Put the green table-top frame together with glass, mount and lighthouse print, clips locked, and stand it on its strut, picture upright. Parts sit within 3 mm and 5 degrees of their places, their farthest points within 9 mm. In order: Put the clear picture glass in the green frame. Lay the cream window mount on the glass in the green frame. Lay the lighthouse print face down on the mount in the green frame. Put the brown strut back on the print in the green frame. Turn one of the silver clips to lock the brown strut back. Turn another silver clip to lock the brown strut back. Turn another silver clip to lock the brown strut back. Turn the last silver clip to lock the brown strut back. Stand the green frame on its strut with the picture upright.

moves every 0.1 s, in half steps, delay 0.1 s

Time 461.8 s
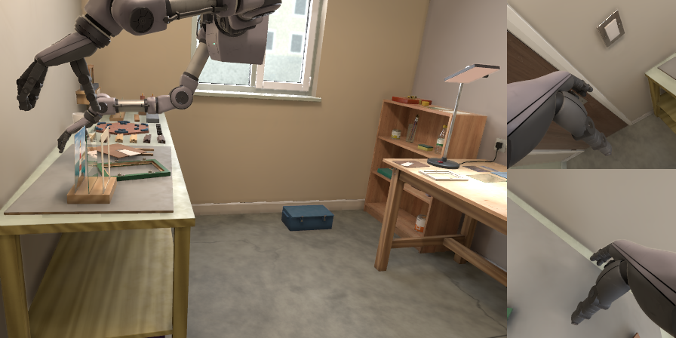C516 R326605630500600500404500473096t515488623i526605624m505606625r484606622l460602603e427546652 L410527435500600500596500527096t515512623i526395624m505394625r484394622l460398603e500464481

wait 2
Lr501511501l500502501
Lr504542494l505524507
Lr505563467l511553495
Lr504552447l512561467
Lr501524456l508540453
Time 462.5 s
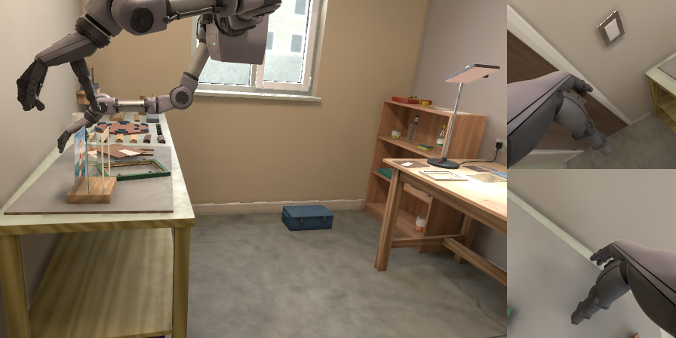C516 R326605630500600500404500473096t515488623i526605624m505606625r484606622l460602603e427546652 L410527435500600500596500527096t515512623i526395624m505394625r488435615l466423610e500464481

Lr500505478l502512464
Lr500501493l499499484
Lr500500495l500499494
R500494500 L500494500
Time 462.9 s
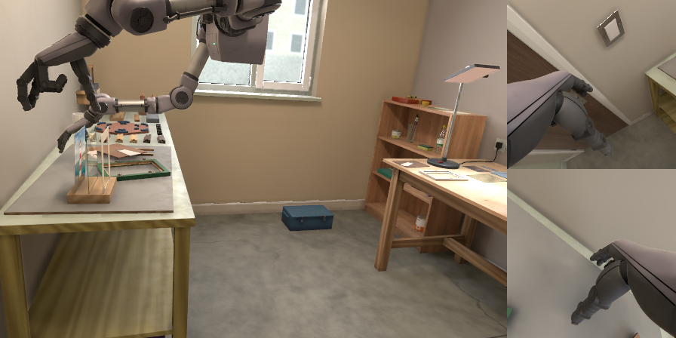C516 R326605630500600500404500473096t515488623i526605624m505606625r484606622l460602603e427546652 L410527435500600500596500527096t515512623i526395624m505394625r489461570l473463563e500464481

R500480500e500482500 L500480500e500482500
R500464500e500464500 L500464500r500500499l500500499e500464500
R499450499e500452500 L500450500e500454500
R500450500e500454500 L500450500e503458500
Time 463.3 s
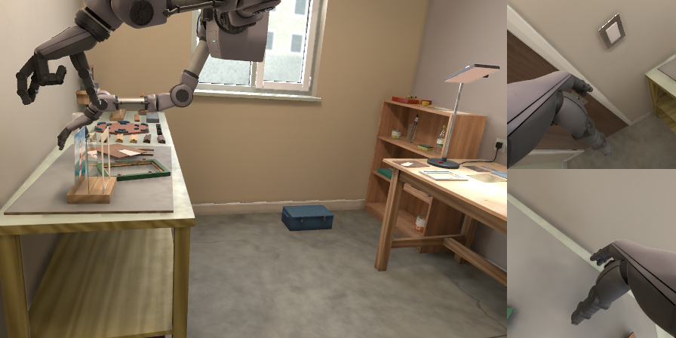C516 R326602630500600500404500473096t515488623i526605624m505606625r484606622l460602603e427543651 L410524435500600500596500527096t515512623i526395624m505394625r489460567l473463560e500460481

R500454500e500456500 L500452500e500458500
R500464500e500458500 L500464500e499456499
R500482500e499470501 L500482500e497468500
hold
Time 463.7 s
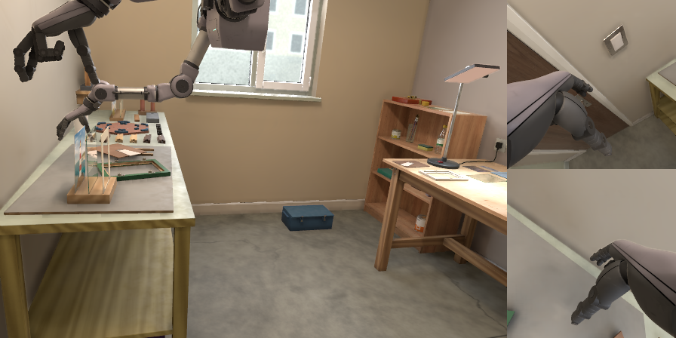C516 R326591630500600500404500473096t515488623i526605624m505606625r484606622l460602603e427533651 L410513435500600500596500527096t515512623i526395624m505394625r489460566l473462560e500451481

hold
R500498500
hold
R501498499 L500502500t500499500i500501500m500501500
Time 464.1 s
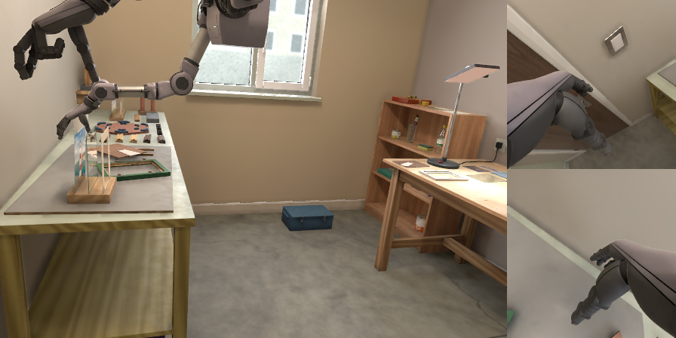C516 R326591630500600500404500473096t515488623i526605624m505606625r484606622l460602603e427532652 L410513435500600500596500527096t515512623i526395624m505394625r489460566l473462560e500449481

R507486496497486497500 L493530498495496513500t500496501i500504501m500504500
R514470492493468493500 L482564498492492530500t500493501i499507501m500508500
R521454491487450490500 L474586508491488539500t500490501i499509501m500510500
R526442484483438491500 L473590509486484544500t500489501i499510500m500511500
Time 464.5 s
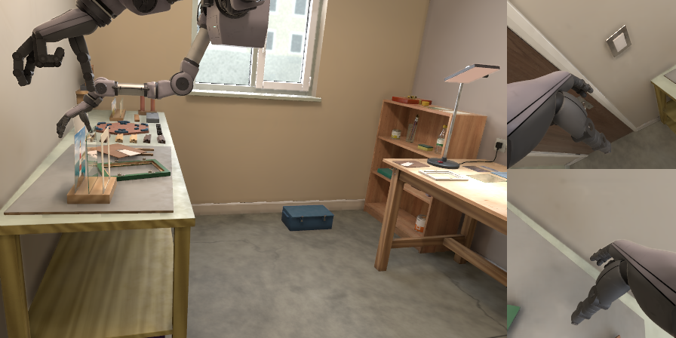C516 R327589629501600499406501467096t515488623i526605624m505606625r484606622l460602603e427532653 L409517435494600498596506528096t515510624i526397625m505396625r489460566l473462560e503458481

R526436481480434494500 L479582512485478542500t500489500i499510500m500511500
R529434481476434498500 L481578518483472543500t500489500i499510500m500511500
R529436484472436502500 L488566525483466543500t500489500i499510500m500511500
R530436482469438505500 L501558530485460542500t500489500i499511500m500511500
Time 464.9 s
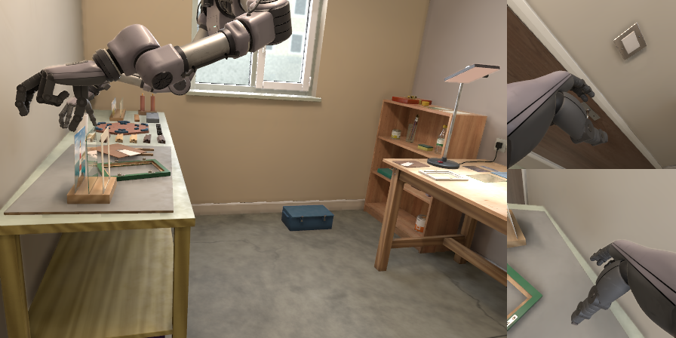C516 R333575625509599488433497426096t515488623i526605624m505606625r484606622l460602603e423532661 L402536437462591484582541540068t515495624i524412626m505411625r489460566l473462560e509481487

R530436485466440508500 L520548536488456539500t500489500i499510500m500512500
R530438485462442512500 L536536540489456538500t500490500i499511500m500512500
R526444486463450513500 L551524545492456532500t500491500i499511500m500511500
R523452489466460513500 L560518551498456527500t500491500i499511500m500511500
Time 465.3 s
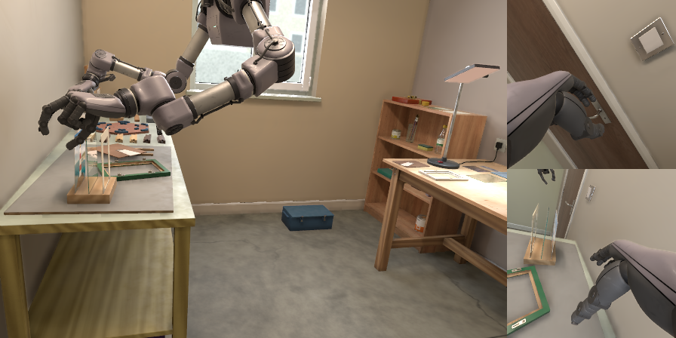C516 R340562621512595470470474408096t515488623i526605624m505606625r484606622l460602603e417531670 L405545443447575462552565555042t515482625i523425626m505426625r489460566l473462560e516500499

R513470493477476508500 L561512552505458520500t500490500i499506500m500505500
R506488497 L558510552514460514500t500491500i499506500m500505500
L548506548521462508500t500496500m500503500
L541506543528462501500t500499499i500503499m500502499
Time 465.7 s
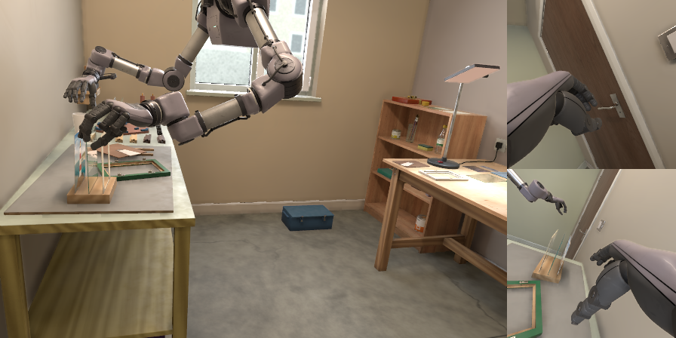C516 R343556619513589457491458410096t515488623i526605624m505606625r484606622l460602603e415529675 L417548454449569448522569569021t515471625i522435626m505435625r489460566l473462560e523510512

L534510542534464492500t500492497i500506498m500505498r500500499l500500499
L529512539540466487500t500498500i500501500m500501500r500499500l500501500
L526512542543470481500t500500501r500500501l500500501
L524514546544476477500r500500501l500500501
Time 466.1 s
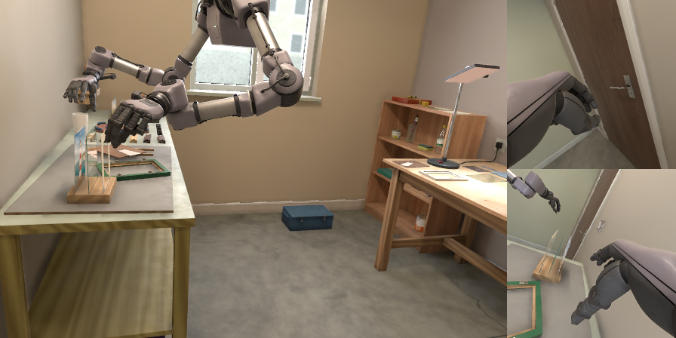C516 R343556619513589457490458410096t515488623i526605624m505606625r484606622l460602603e415529675 L426550463465581454503550587010t515465623i522440625m505440624r489460566l473463559e524517521

L522514551544482474500i500499500
L520510558546488473500
L521504566546494470500
L521500566542500468500
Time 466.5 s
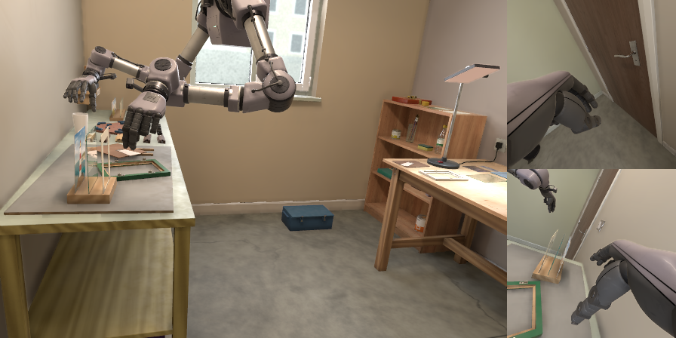C516 R343556619513589457490458410096t515488623i526605624m505606625r484606622l460602603e415529675 L431553473482595475496524597015t515468625i522438625m505439625r489460567l473463560e519521523

L513498546529502478500
L504498521514502489500
hold
hold
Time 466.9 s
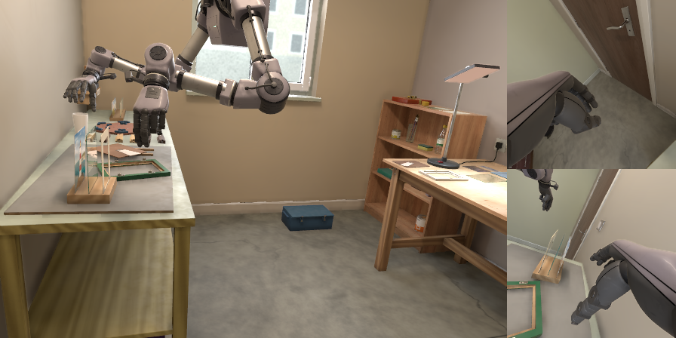C516 R343556619513589457490458410096t515488623i526605624m505606625r484606622l460602603e415529675 L435554485499600500497500600015t515469625i522438625m505438625r489460567l473463560e515522522

hold
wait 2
L500502497
hold
hold
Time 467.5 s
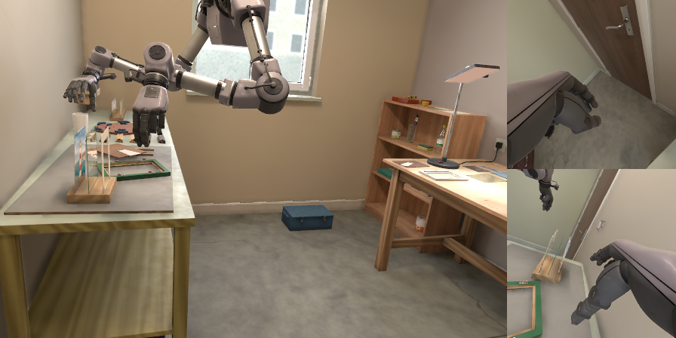C516 R343556619513589457490458410096t515488623i526605624m505606625r484606622l460602603e415529675 L435554485500600500497500600015t515469625i522438625m505438625r489460567l473463560e515522522

hold
B500500499
B498502495
B495505487
B491509479
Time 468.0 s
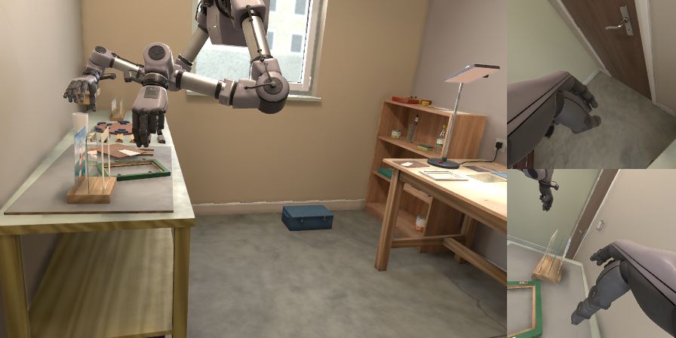C516 R343556619513589457490458410096t515488623i526605624m505606625r484606622l460602603e415529675 L435554485500600500498500600015t515469625i522438625m505438625r489460567l473463560e515522521

B488512471
B485515463
B483518456
B480521450
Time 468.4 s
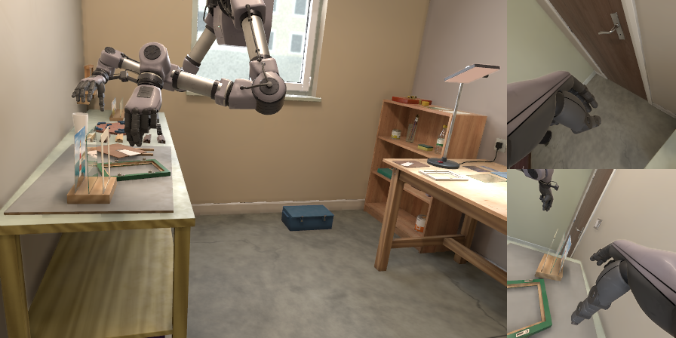C516 R349556627510589456483458411096t515488623i526605624m505606625r484606622l460602603e425529677 L430554486500600500506500600015t515469625i522438625m505438625r489460567l473463560e512522516

B478524443
B476526438
B474528431
B472530428
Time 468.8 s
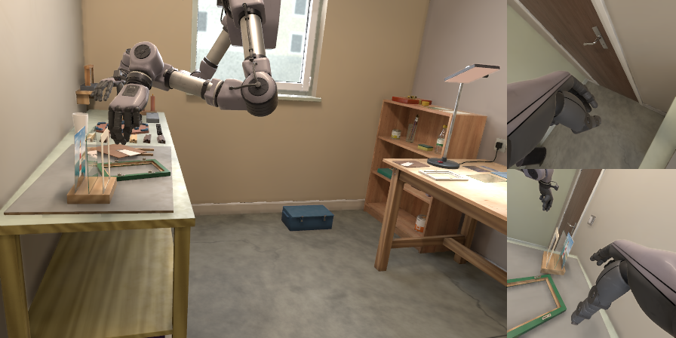C516 R362556641502589455468458415096t515488623i526605624m505606625r484606622l460602603e446529678 L419554489500600500522500598015t515469625i522438625m505438625r489460567l473463560e506522505

B471532424
B469534420
B468535416
B468536416
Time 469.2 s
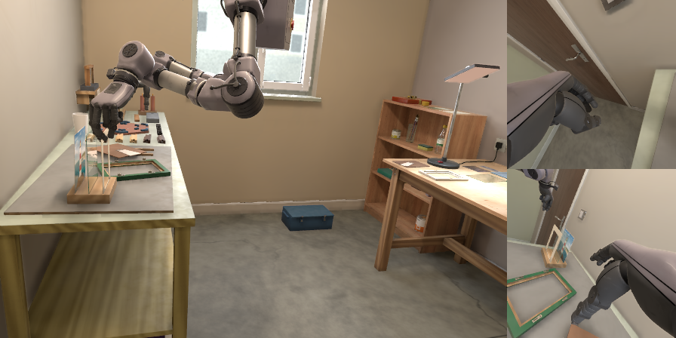C516 R381556655494589455453458423096t515488623i526605624m505606625r484606622l460602603e474529674 L408554494500600500540500592015t515469625i522438625m505438625r489460567l473463560e494522492

B468537413
L499498499 B467538412
B467537414
B467536414
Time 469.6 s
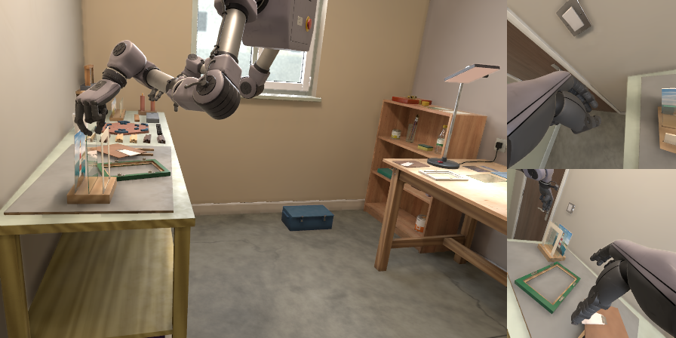C516 R412556667481589459433458439096t515488623i526605624m505606625r484606622l460602603e504529663 L394554506500600500564500577015t515469625i522438625m505438625r489460567l473463560e478522481

B469535417
B470534419
B471533422
B471532424
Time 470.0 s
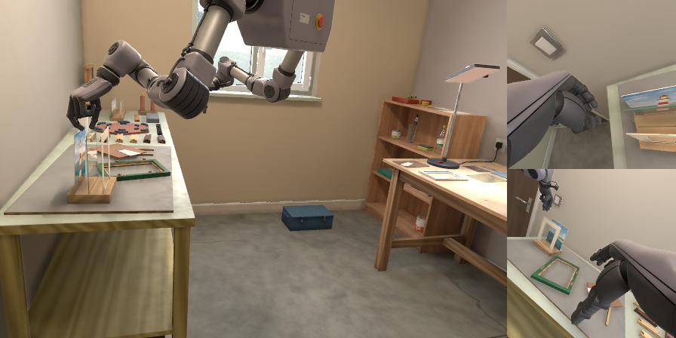C516 R442556671472589465420458457096t515488623i526605624m505606625r484606622l460602603e529529644 L384554519500600500581500559015t515469625i522438625m505438625r489460567l473463560e460522475

B472530429
B474528433
B476525439
B479523445
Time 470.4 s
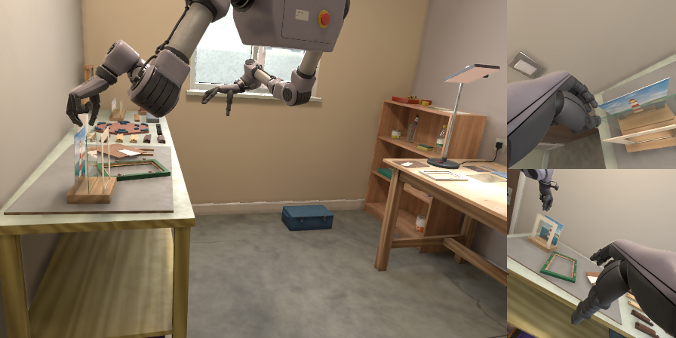C516 R464556669466589470414458472096t515488623i526605624m505606625r484606622l460602603e547529624 L379554530500600500590500543015t515469625i522438625m505438625r489460567l473463560e444522473

B482520452
B484516459
B487513467
B489510474
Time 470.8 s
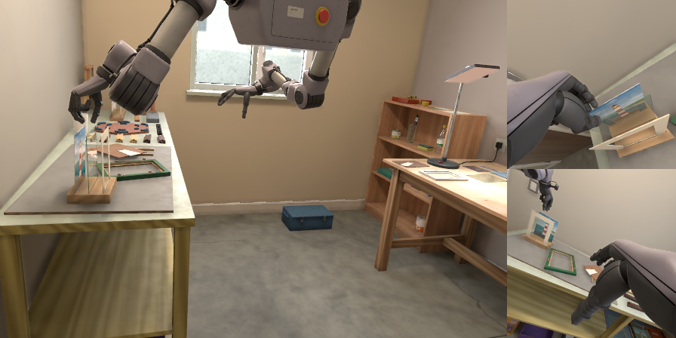C516 R484556664461589477410458487096t515488623i526605624m505606625r484606622l460602603e556529608 L377554541500600500596500527015t515469625i522438625m505438625r489460567l473463560e432522474

B493507483
B496504490
hold
hold
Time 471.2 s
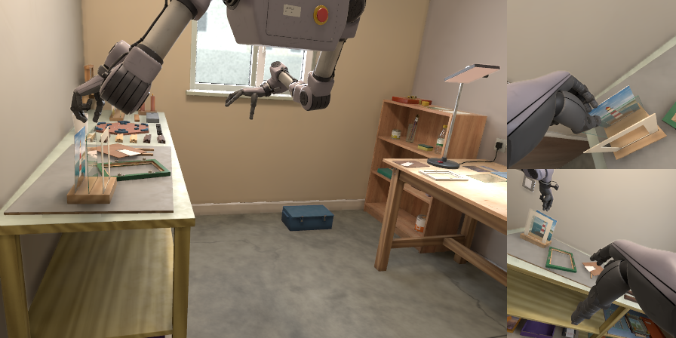C516 R490556661460589479410458493096t515488623i526605624m505606625r484606622l460602603e560529602 L376554545500600500598500522015t515469625i522438625m505438625r489460567l473463560e428522474

hold
L500520508
L498540516
L500544514
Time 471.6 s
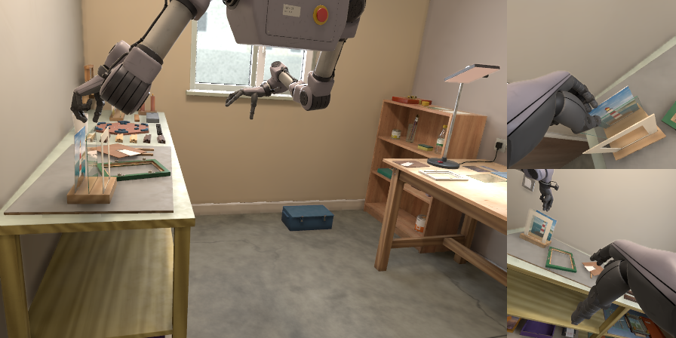C516 R490556661460589479410458493096t515488623i526605624m505606625r484606622l460602603e559529602 L376554545500600500598500521015t515469625i522438625m505438625r489460567l473463560e429523475

L500536506
L499530501
L501528501
L500516500
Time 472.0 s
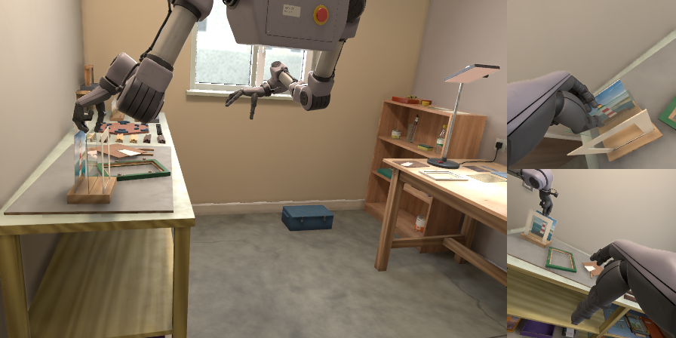C516 R490556661460589479410458493096t515488623i526605624m505606625r484606622l460602603e559529602 L376563548500600500598500521015t515469625i522438625m505438625r489460567l473463560e436528479

L500506500500502500500
hold
Lt500497500i500502500m500502500
Lt500494500i500505500m500505500
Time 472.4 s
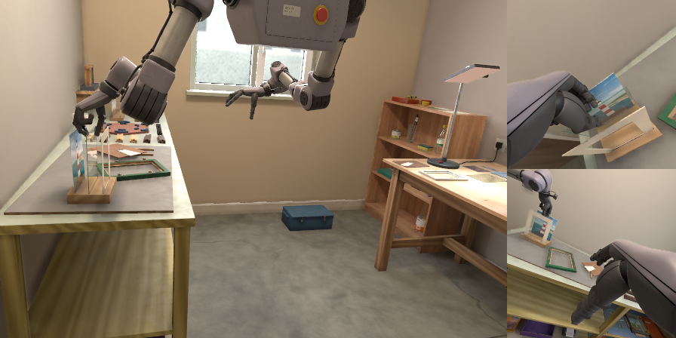C516 R490556661460589479410458493096t515488623i526605624m505606625r484606622l460602603e559529602 L376566548500600500598500521015t515469625i522438625m505438625r489460567l473463560e437529480

L499500499t500494500
Lt500494500i499505500m500505500
Lt500494500i499505500m500505500
Lt500494500i499506500m500505500
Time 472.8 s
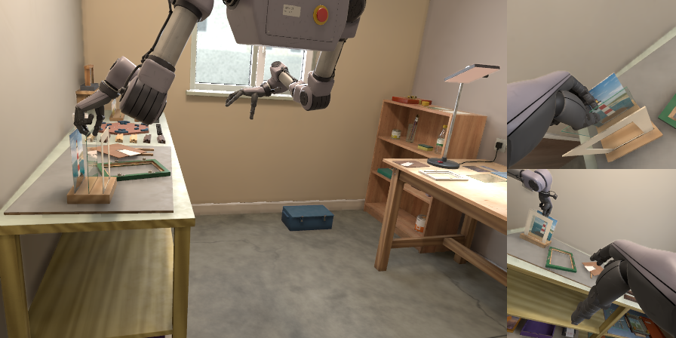C516 R490556661460589479410458493096t515488623i526605624m505606625r484606622l460602603e559529602 L376566548500600500598500521005t515463625i521442625m505443625r489460567l473463560e437529479

Lt500498500i500503500m500501500
Lt501487495i500505497m500505497r500500498l500500498
Lt503476489i499510495m500510494r500500497l500500497
Lt504469484i499514493m500514492
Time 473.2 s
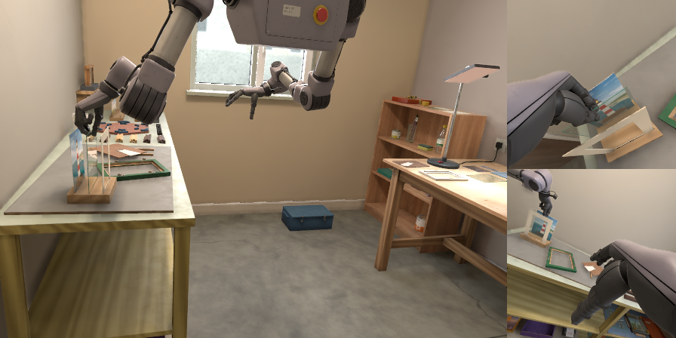C516 R490556661460589479410458493096t515488623i526605624m505606625r484606622l460602603e560529602 L376565548500600500598500521000t515460625i521446626m505446626r489460566l473463560e437529479

Li499515493r500500497l500500497
Li499516493m500515492r500500497
Ll500500498
Lr500500497l500500498
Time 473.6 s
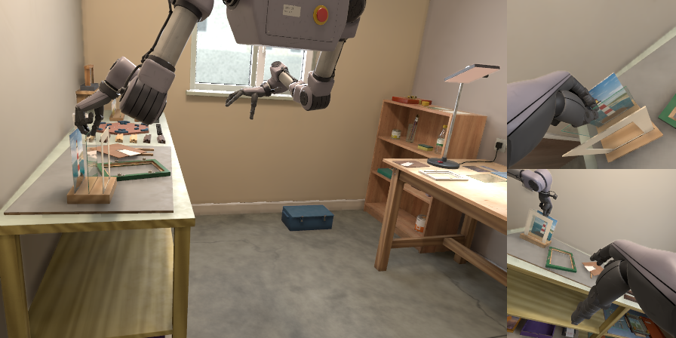C516 R490556661460589479410458493096t515488623i526605624m505606625r484606622l460602603e560529602 L376566548500600500598500521000t515457624i521446625m505446625r489460562l473463556e437529479

L501498501
Lr500499497l500499498
hold
hold
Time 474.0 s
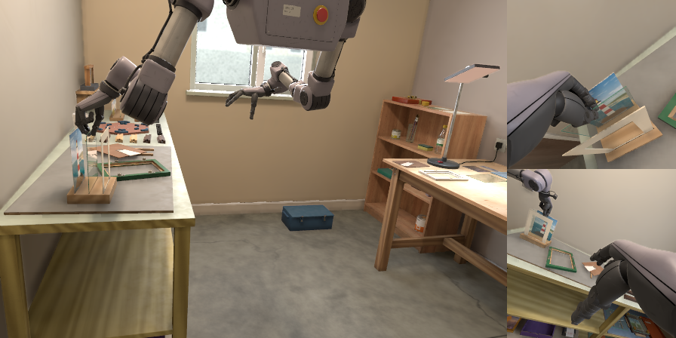C516 R490556661460589479410458493096t515488623i526605624m505606625r484606622l460602603e559529602 L376566548500600500598500521000t515457624i521446625m505446625r488459559l473462553e437529479

L500488500r500499498l500499498
L500474500
L498456504
L495446515
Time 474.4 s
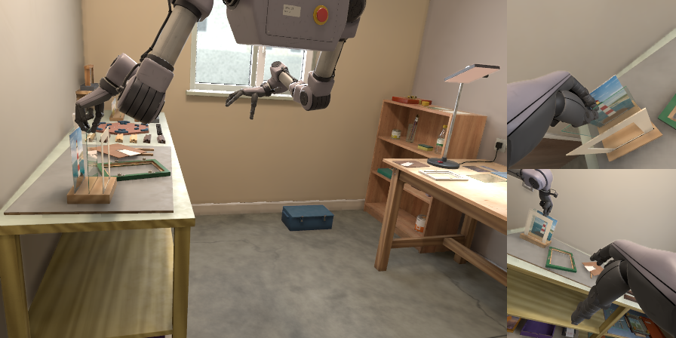C516 R490556661460589479410458493096t515488623i526605624m505606625r484606622l460602603e560529602 L376562548500600500598500521000t515457624i521446625m505446625r488458557l472461551e436528479

L488458548t505471485r500499499l500499499
L481482582500498500500
L479498603
L479500606
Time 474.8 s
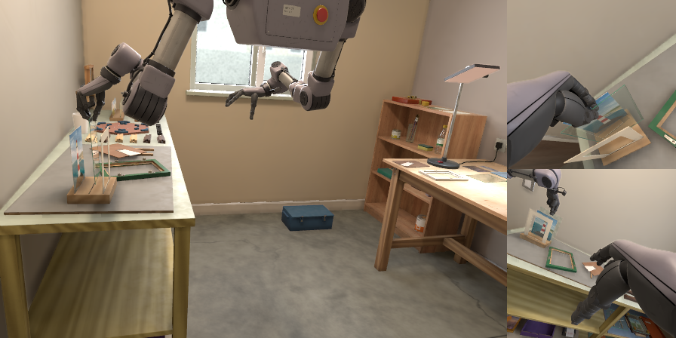C516 R490556661460589479410458493096t515488623i526605624m505606625r484606622l460602603e559529602 L373555560500600500598500521000t515457624i521446625m505447625r488457556l472460551e434532492

L479500603
L482500603
L488502606502502496500
L499504606503502492500
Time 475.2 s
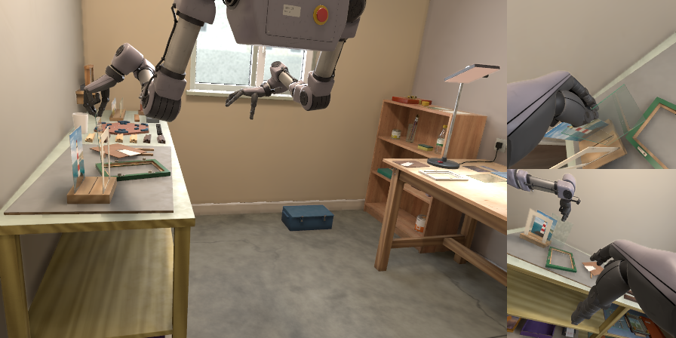C516 R490556661460589479410458493096t515488623i526605624m505606625r484606622l460602603e559529602 L369556582501600500598499521000t515457624i521446625m505447625r488457555l472460550e438535521

L518506599505500485500
L536510596506500480500
L548514587508500476500
L553516579508500473500
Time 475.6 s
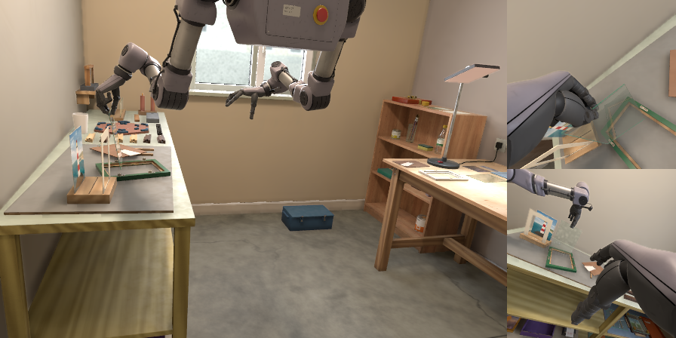C516 R490556661460589479410458493096t515488623i526605624m505606625r484606622l460602603e559529602 L375557603513599503597487520000t515457624i521446625m505447625r488457555l472460550e440530542

L549514572508500473500
L540510559506500478500
L522504532
L508500511
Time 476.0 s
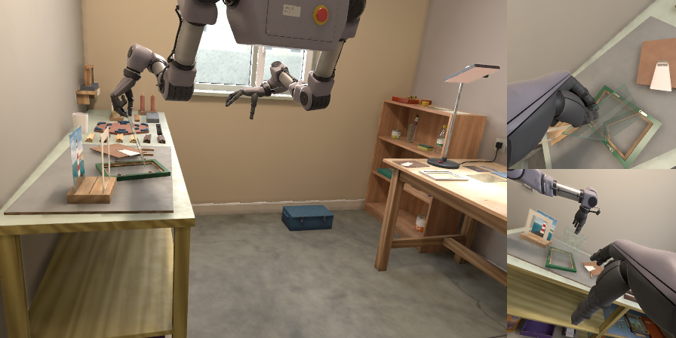C516 R490556661460589479410458493096t515488623i526605624m505606625r484606622l460602603e559529602 L385560617529595507593470520000t515457624i521446625m505447625r488457555l472460550e442525553

hold
hold
L501518501504506493500
L503538503506512486500
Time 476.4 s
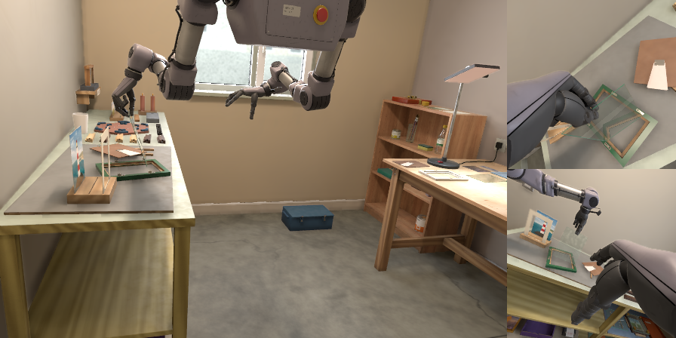C516 R490556661460589479410458493096t515488623i526605624m505606625r484606622l460602603e559529602 L385560617530595507593470520000t515457624i521446625m505447625r488457555l472460550e443524554

L501538501
L504526502503502494500
L513514499501488499500
L520506495500478500500
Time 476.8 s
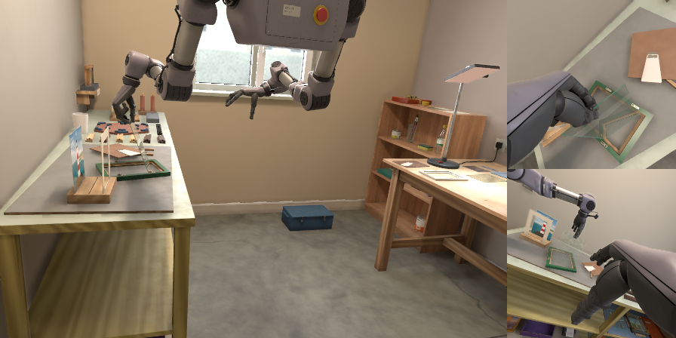C516 R490556661460589479410458493096t515488623i526605624m505606625r484606622l460602603e559529602 L386567618536593509592463514000t515457624i521446625m505447625r488457555l472460550e441525553

L526500492500470500500
L528498492500468500500
L528500492500470500500
L527502496500476500500
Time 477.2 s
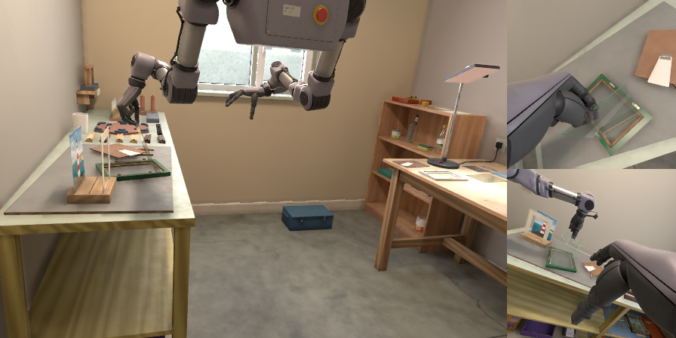C516 R490556661460589479410458493096t515488623i526605624m505606625r484606622l460602603e559529602 L392567617533593516587463533000t515457624i521446625m505447625r488457555l472460550e446527552

L516502499500486500500
L506502500t504478490i499513495m500511494
L499502499500498497500t501492497i500504498m500504498
L493504496502500496500t500501500i500499500m500499500
